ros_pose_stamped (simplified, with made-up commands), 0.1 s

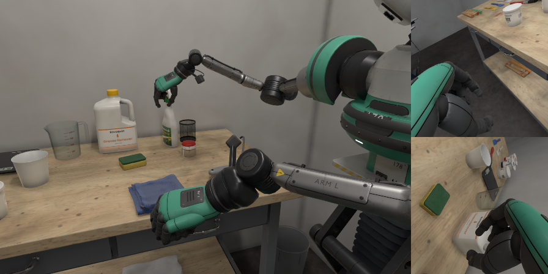R 448 -642 233, 7 -46 -89, 99 15 0, 14, tips 15 26 124, 15 67 125, 6 43 74, -10 40 66, -21 39 59. L 551 -16 126, 14 -35 -92, -96 17 -21, 20, tips 15 -22 124, 15 -71 126, 6 -44 74, -10 -40 66, -22 -39 60. Camera 624 416 469, -30 -90 -33, -95 31 -1
right_pose: {position: {x: 0.4484, y: -0.6418, z: 0.2333}, orientation: {x: 0.634, y: 0.736, z: -0.154, w: 0.181}}
right_gripper: {position: 0.0139}
right_thumb: {thumb_x: 0.0153, thumb_y: 0.0261, thumb_z: 0.1239}
right_index: {index_x: 0.0155, index_y: 0.0665, index_z: 0.1248}
right_middle: {middle_x: 0.0061, middle_y: 0.0433, middle_z: 0.0736}
right_ring: {ring_x: -0.0100, ring_y: 0.0399, ring_z: 0.0661}
right_little: {little_x: -0.0213, little_y: 0.0390, little_z: 0.0594}
left_pose: {position: {x: 0.5514, y: -0.0159, z: 0.1260}, orientation: {x: 0.617, y: -0.763, z: 0.185, w: 0.056}}
left_gripper: {position: 0.0204}
left_thumb: {thumb_x: 0.0150, thumb_y: -0.0221, thumb_z: 0.1242}
left_index: {index_x: 0.0154, index_y: -0.0711, index_z: 0.1255}
left_middle: {middle_x: 0.0062, middle_y: -0.0438, middle_z: 0.0741}
left_ring: {ring_x: -0.0099, ring_y: -0.0403, ring_z: 0.0663}
left_little: {little_x: -0.0215, little_y: -0.0389, little_z: 0.0598}

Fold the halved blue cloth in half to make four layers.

right_pose: {position: {x: 0.4736, y: -0.5877, z: 0.1988}, orientation: {x: 0.650, y: 0.739, z: -0.113, w: 0.139}}
right_gripper: {position: 0.0000}
right_thumb: {thumb_x: 0.0156, thumb_y: 0.0327, thumb_z: 0.1225}
right_index: {index_x: 0.0164, index_y: 0.0608, index_z: 0.1233}
right_middle: {middle_x: 0.0060, middle_y: 0.0429, middle_z: 0.0740}
right_ring: {ring_x: -0.0100, ring_y: 0.0405, ring_z: 0.0656}
right_little: {little_x: -0.0208, little_y: 0.0389, little_z: 0.0595}
left_pose: {position: {x: 0.5513, y: -0.0160, z: 0.1258}, orientation: {x: 0.617, y: -0.763, z: 0.185, w: 0.057}}
left_thumb: {thumb_x: 0.0152, thumb_y: -0.0220, thumb_z: 0.1242}
left_index: {index_x: 0.0156, index_y: -0.0708, index_z: 0.1252}
left_middle: {middle_x: 0.0062, middle_y: -0.0438, middle_z: 0.0742}
left_ring: {ring_x: -0.0100, ring_y: -0.0411, ring_z: 0.0658}
left_little: {little_x: -0.0212, little_y: -0.0397, little_z: 0.0592}
